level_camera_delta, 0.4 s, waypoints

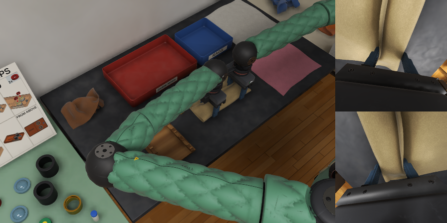R 274 1077 888, 0 100 0, -61 0 79, 59. L 159 1076 800, 0 100 0, 61 0 -79, 59. Base. Camera 1091, 0 81 59, 100 0 0

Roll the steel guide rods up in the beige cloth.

R504500495499499500491 L503500496499499499490 B500500500
